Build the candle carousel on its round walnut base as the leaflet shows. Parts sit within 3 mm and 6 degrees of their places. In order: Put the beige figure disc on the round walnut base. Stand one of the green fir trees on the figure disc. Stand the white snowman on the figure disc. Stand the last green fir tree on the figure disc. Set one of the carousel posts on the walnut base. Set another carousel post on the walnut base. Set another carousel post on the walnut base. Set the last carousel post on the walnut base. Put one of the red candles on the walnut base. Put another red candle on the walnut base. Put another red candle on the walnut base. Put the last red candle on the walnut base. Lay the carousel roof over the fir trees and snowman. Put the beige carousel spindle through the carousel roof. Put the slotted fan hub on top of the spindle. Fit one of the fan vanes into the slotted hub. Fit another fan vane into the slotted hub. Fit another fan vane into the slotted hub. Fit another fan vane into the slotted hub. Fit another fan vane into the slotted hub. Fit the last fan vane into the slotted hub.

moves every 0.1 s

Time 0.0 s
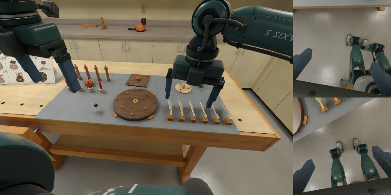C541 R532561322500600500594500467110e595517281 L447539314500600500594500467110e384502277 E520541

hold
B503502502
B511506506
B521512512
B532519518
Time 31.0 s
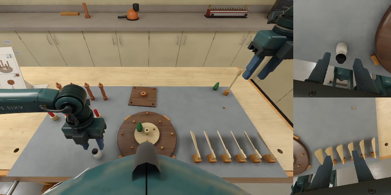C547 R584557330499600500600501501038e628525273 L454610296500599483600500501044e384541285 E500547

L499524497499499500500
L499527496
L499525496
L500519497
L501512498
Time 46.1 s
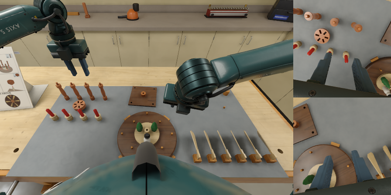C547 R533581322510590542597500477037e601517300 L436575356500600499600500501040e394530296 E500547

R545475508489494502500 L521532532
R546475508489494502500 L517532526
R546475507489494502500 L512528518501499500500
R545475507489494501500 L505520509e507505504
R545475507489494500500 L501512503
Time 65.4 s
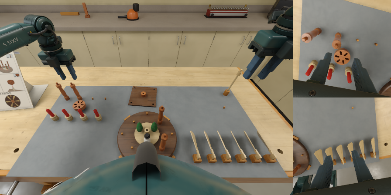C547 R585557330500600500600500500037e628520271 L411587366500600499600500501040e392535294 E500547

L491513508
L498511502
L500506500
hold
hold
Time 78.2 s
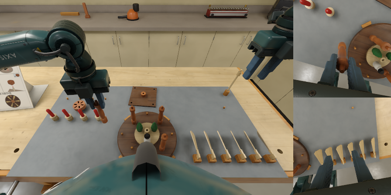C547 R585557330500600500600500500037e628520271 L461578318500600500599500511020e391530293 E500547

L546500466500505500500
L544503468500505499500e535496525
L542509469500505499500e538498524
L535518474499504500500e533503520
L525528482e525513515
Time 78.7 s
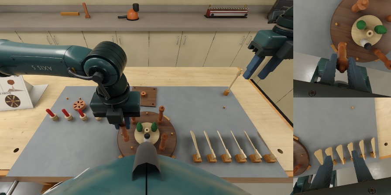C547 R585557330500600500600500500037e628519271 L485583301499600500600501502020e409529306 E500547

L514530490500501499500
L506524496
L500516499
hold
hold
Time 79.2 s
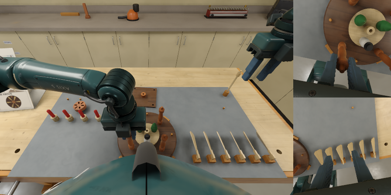C547 R585559330500600500600500500037e628520271 L487594299500600500600500501020e413537308 E500547

hold
L500503501
L500507501500500501500
L500510500
L500510500
L500509500
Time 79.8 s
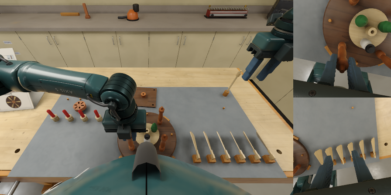C547 R585558330500600500600500500037e628520271 L487597299499600500600501501020e413539308 E500547

L500508500
hold
hold
L500502500500500500514
hold
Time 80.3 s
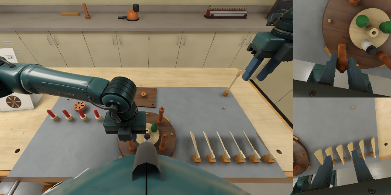C547 R584559330500600500600500500037e628520271 L487599299499600501600501501025e413540308 E500547

hold
hold
L500498500
L500493500
L500486500
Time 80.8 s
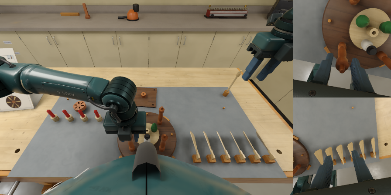C547 R585558330500600500600500500037e628520271 L487598299499600500600501501034e413539308 E500547

L500476500
L499469501500500500497
L494472506
L487481512
L476494521499500500500
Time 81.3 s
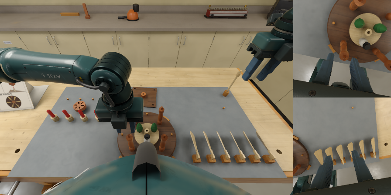C547 R584559330500600500600500500037e628520271 L484586302500600501600500501031e410533307 E500547

L467505528
L461512533
L459513535
L459513536
L460513535
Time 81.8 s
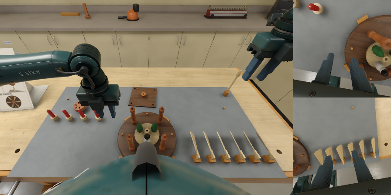C547 R585558330500600500600500500037e628520271 L464590319500600499600500501031e393536295 E500547

L459513536
L460513535501501501500e486501486
L466515530e492502491
L474516523e496503495
L485516513500500500500
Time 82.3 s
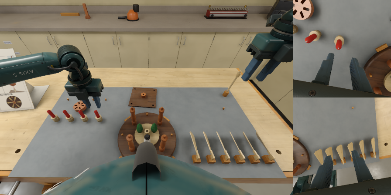C547 R584559330500600500600500500037e628520271 L445599335499600500600501500031e387539289 E500547

L494515505
L499509501
hold
hold
hold
hold
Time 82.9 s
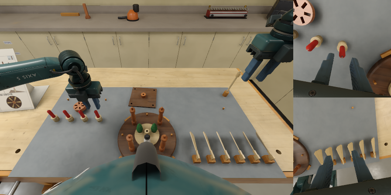C547 R585559330500600500600500500037e628520271 L443603336499600500600501500031e387540289 E500547

Re499505501 L500505499e499507499
L500512499
L500522499
L500527500
L500525500
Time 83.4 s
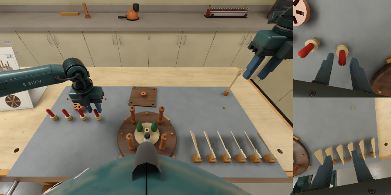C547 R584557330500600500600500500037e628520271 L443611336499600499600501500031e387543289 E500547

L500516500
L500508500
hold
hold
L501500500501500500469
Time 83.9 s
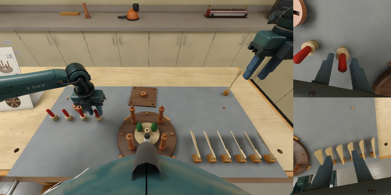C547 R584557330500600500600500500037e628520271 L443614336499600500600501500031e388545289 E500547

hold
hold
hold
hold
hold
L500499500
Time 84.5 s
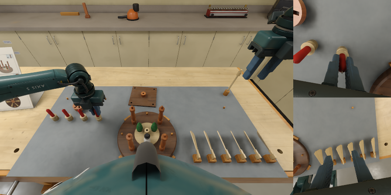C547 R585557330500600500600500500037e628520271 L443614336499600501600501500013e388545289 E500547

L500493500
L500485500
L501473500
L502461499
L507452498
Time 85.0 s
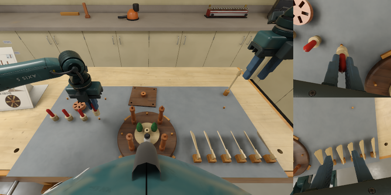C547 R585557330500600500600500500037e628520271 L444600336499600501600501500013e387541288 E500547

L514449496
Re500501500 L523452494499500500500e511479512
L531457492
L539466490
L545474488
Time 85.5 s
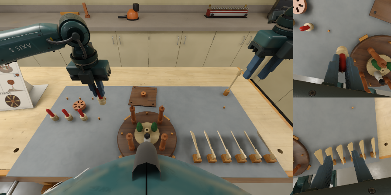C547 R584557330500600500600500500037e628520271 L460577332500600500600500500013e393531295 E500547

L549483486
L552489486
L553495486
L553498485e540493520
L553500485e544493518
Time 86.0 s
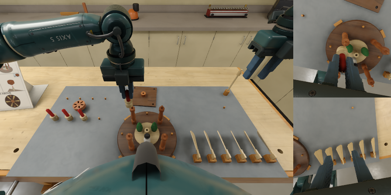C547 R584557330500600500600500500037e628520271 L488573324499600500600501500013e413526308 E500547

L553501486
L553503486
L552506486
L550513486
L546522487
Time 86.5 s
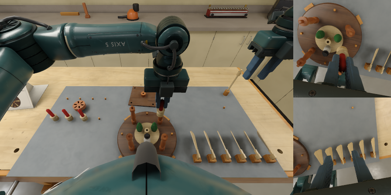C547 R584557330500600500600500500037e628520271 L516577317499600500600501500013e439526314 E500547

L538534489
L530543492
L518546495
L509543497
L504532499
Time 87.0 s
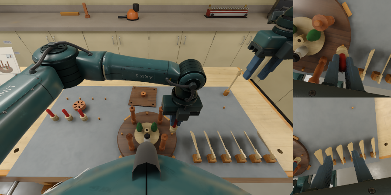C547 R584557330500600500600500500037e628520271 L527599314499600500600501500013e453537314 E500547

L501520500
L500509501
hold
hold
hold
L500503499
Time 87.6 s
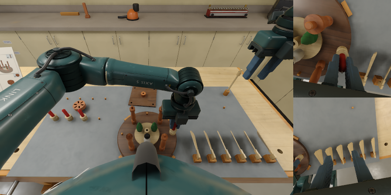C547 R585557330500600500600500500037e628520271 L527603314499600500600501500013e453540314 E500547

L500507500501500500500
L500510500
L500510500
L500510500
L500508500
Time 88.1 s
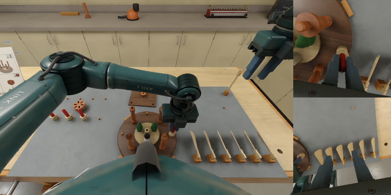C547 R585557330500600500600500500037e628520271 L527608314499600501600501500013e454542314 E500547

hold
L500502500
hold
hold
L500502500500500500513
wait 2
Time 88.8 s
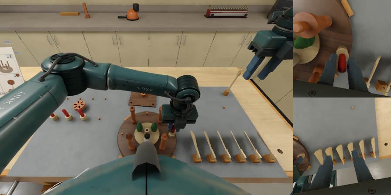C547 R585557330500600500600500500037e628520271 L527609314499600501600501500026e454543314 E500547

hold
L500496500
L500491500
L500482500
L500473500
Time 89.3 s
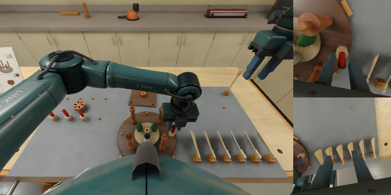C547 R585557330500600500600500500037e628520271 L527605314500600501600500500026e454541314 E500547

L497465501
L493460501
L482464504500500500506
L469474507
L457485510
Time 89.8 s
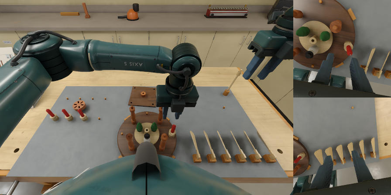C547 R584557330500600500600500500037e628520271 L520587316500600501600500500032e445531315 E500547

L451494511
L448498512
L448499512
L449499512
L448500512
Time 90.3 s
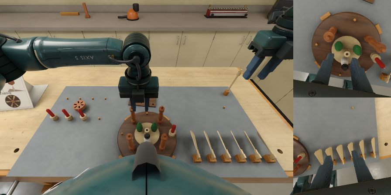C547 R585557330500600500600500500037e628520271 L493585321500600501600500500032e419531310 E500547

L448499512499499500500
L449499512
L448499512e460497475
L449499511
L449499512
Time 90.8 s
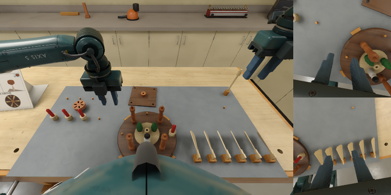C547 R585557330500600500600500500037e628520271 L465584327501600500600499501032e396531297 E500547

L448499512
L448499512
L448500512
L451506512
L454515511
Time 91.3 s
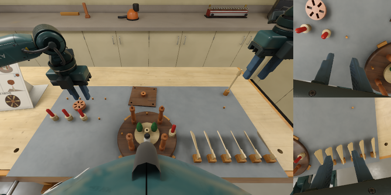C547 R585557330500600500600500500037e628520271 L437585334501600500600499501032e382533283 E500547

L464526508
L477534505
L489533502
L496524501
L499513501e501499502
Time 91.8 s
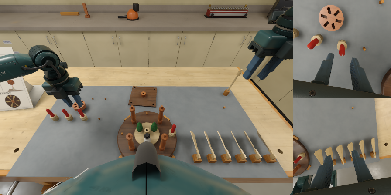C547 R585557330500600500600500500037e628520271 L426600336500600500600500501032e379538278 E500547

Le500498500
hold
hold
hold
L500506499
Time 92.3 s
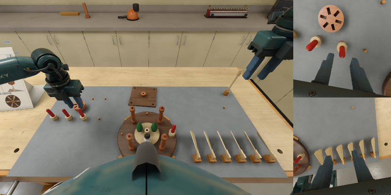C547 R585557330500600500600500500037e628520271 L426601336500600500600500501032e379538278 E500547

L500512499
L500521500499501501500
L500527500
L501524500500500500500
L500517500
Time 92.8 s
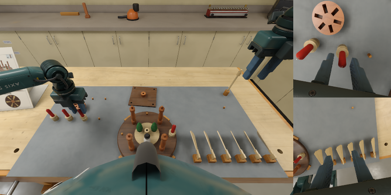C547 R585557330500600500600500500037e628520271 L426612336499600499600501501032e380541279 E500547

L500508500
hold
L500500500
L500500500500500500468
hold
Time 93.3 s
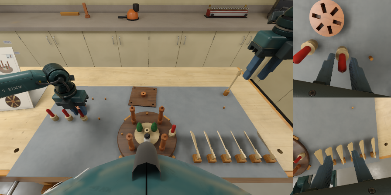C547 R585557330500600500600500500037e628520271 L426614336499600500600501501024e380542279 E500547

hold
hold
hold
hold
L500499500
L500494500
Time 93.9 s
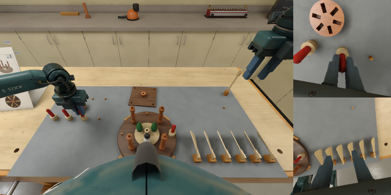C547 R585557330500600500600500500037e628520271 L426613336499600500600501501013e380542280 E500547

L501487500
L504479500
L511475500
L525480501
L539488502e516494523
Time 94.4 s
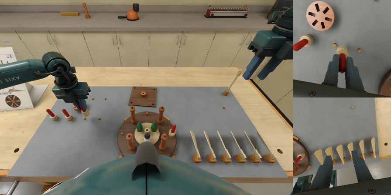C547 R585557330500600500600500500037e628520271 L434603336500600500600500501013e381539282 E500547

L549493502e523498529
L552495502e528500531
L554496502
L553497503
L554496502
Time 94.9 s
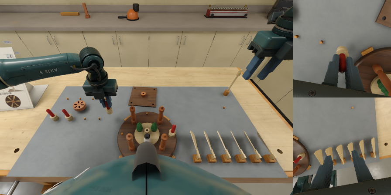C547 R585558330500600500600500500037e628520271 L461601338499600499600501501013e396539298 E500547

L554496502
L554495502
L554495503
L553495502
L550496502
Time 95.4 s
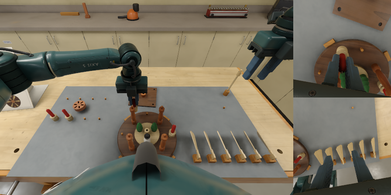C547 R584557330500600500600500500037e628520271 L490599339499600499600501501013e419540310 E500547

L541501502
L530506501
L516511500
L506512500
L501508500
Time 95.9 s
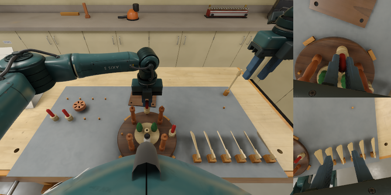C547 R585557330500600500600500500037e628520271 L501603340499600500600501501013e432542313 E500547

L500503500
hold
hold
L500504500
L500508501501500500500
L500510501
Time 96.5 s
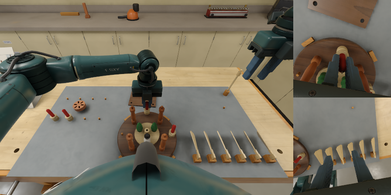C547 R585557330500600500600500500037e628520271 L501605340499600500600501501013e432543313 E500547

L500509500
L500509500
L500508500
L500505500
hold
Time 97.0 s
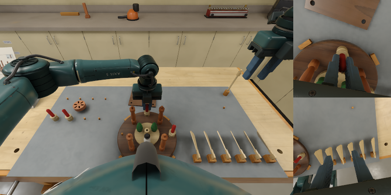C547 R585557330500600500600500500037e628520271 L501608340499600501600501501013e432545313 E500547

hold
L500502500500500500513
hold
hold
hold
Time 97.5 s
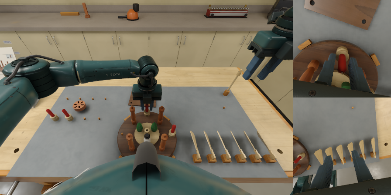C547 R585557330500600500600500500037e628520271 L501609340499600501600501501026e432545313 E500547

L500496500
L500490500
L500480500
L500471500
L496468500500500500506
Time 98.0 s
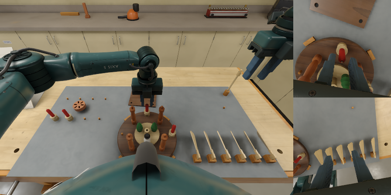C547 R585557330500600500600500500037e628520271 L501601340500600501600500501026e431541313 E500547

L489471499
L476481499
L462492499
L451499499
L446502499e455496483
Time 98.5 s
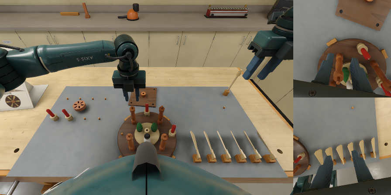C547 R585557330500600500600500500037e628520271 L483593339500600501600500501032e417537310 E500547

L445503498
L445502498
L444502498
L444503498
L444503498
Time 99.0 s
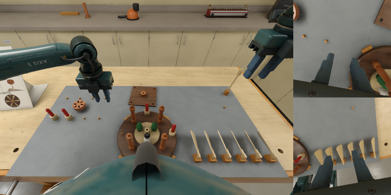C547 R585556330500600500600500500037e628520271 L453593338500600501600500501032e394536296 E500547

L445502499
L445502499
L444502498
L444503498e478497469
L445503499
